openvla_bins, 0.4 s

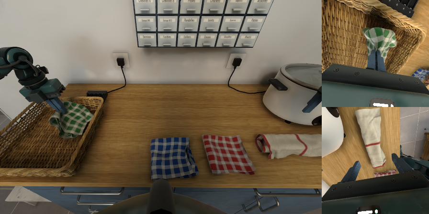R 479 41 406, -1 74 67, -1 67 -74, 91. L -387 11 531, 15 72 67, 98 -18 -3, 3. Base. Head 0 42. Camera 1358, 0 -74 -67

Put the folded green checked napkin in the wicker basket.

128 128 128 128 128 128 210 112 137 136 128 132 124 0 128 128 128 128 128
